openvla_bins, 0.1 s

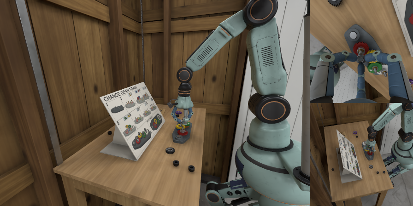R 148 105 762, 1 96 29, -6 -29 96, 20, tips 0 -19 133, 15 8 133, -15 8 133. Base. Camera 404, -2 -96 -29

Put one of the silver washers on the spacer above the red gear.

128 131 129 128 128 128 9 128 128 128 128 128 128 128 128 128 128 128 128
